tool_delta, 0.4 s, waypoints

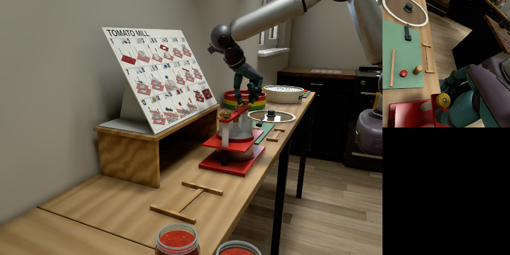R 187 210 1036, 0 100 -1, 88 1 48, 34, tips 15 22 124, 24 72 125, 7 71 125, -10 39 65, -21 39 60. Base. Camera 395, 0 29 96, 100 0 0

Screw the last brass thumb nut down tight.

R501500500499500383501t500500500i500500499m500500500r500501500l500500500 B500501500
